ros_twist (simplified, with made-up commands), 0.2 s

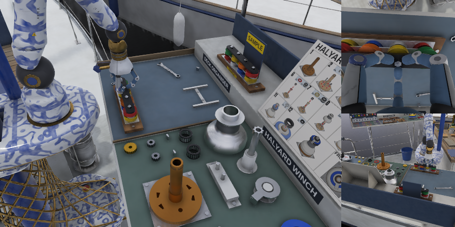R 345 51 933, 0 1 -100, 54 84 1, 19, tips 0 -18 133, 15 9 132, -15 9 133. Base. Camera 178 -838 1577, 29 69 -66, 92 -38 1

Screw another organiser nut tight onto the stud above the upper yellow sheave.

twist: {linear: {x: 0.000, y: 0.000, z: 0.004}, angular: {x: 0.00, y: 0.00, z: 2.15}}
gripper: {position: 0.020}
thumb: {thumb_x: 0.000, thumb_y: 0.000, thumb_z: 0.000}
index: {index_x: 0.000, index_y: 0.000, index_z: 0.000}
middle: {middle_x: 0.000, middle_y: 0.000, middle_z: 0.000}
cmd_vel: {linear: {x: 0.000, y: 0.000}, angular: {z: 0.00}}
